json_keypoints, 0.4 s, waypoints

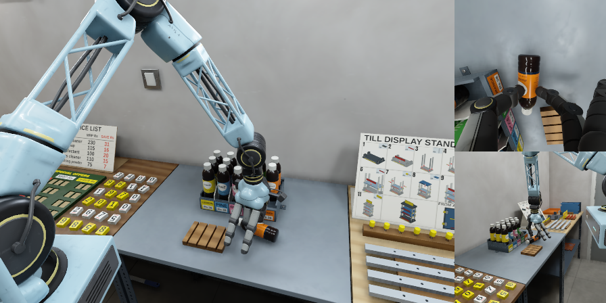R 512 -392 59, 6 -3 -100, -88 48 -7, 20, tips 0 -23 176, 30 124 157, 0 20 178, -30 124 157. Base. Camera -229 -406 717, 88 11 -47, 9 -99 -6
{"arm": {"points": [504.2, -388.5, 179.0, 529.4, -402.0, 60.7, 494.3, -382.9, 57.8], "thumb": [0.0, -23.1, 175.6], "index": [30.3, 124.4, 157.3], "middle": [0.0, 20.3, 177.9], "ring": [-30.3, 124.4, 157.1]}, "base": [0.0, 0.0, 0.000]}

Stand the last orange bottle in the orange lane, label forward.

{"arm": {"points": [468.7, -386.0, 175.9, 492.6, -398.7, 57.4, 458.0, -379.7, 54.9], "thumb": [0.0, -22.6, 176.0], "index": [30.3, 124.8, 157.1], "middle": [0.0, 20.2, 177.9]}}
